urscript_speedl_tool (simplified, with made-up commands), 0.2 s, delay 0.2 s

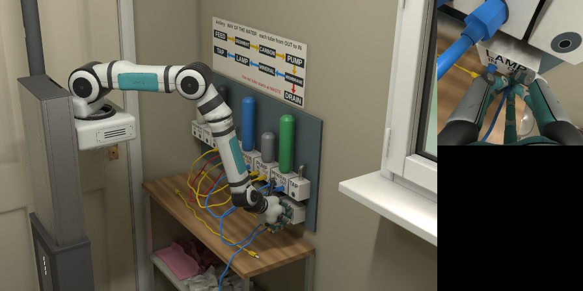R 223 1051 1884, 58 62 53, 25 49 -84, 8, tips 0 -11 143, 13 -4 145, 6 9 143, -8 13 145, -14 -7 145. Base. Camera 1956, 0 38 93, 100 1 0

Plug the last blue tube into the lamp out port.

speedl(in_tool([0.000, 0.000, 0.000, 0.00, 0.00, 0.00]), a=5)
rq_move(213)
set_thumb([0.000, 0.000, 0.000])
set_index([0.000, 0.000, 0.000])
set_middle([0.000, 0.000, 0.000])
set_ring([0.000, 0.000, 0.000])
set_little([0.000, 0.000, 0.000])
set_base([0.000, 0.000, 0.00])
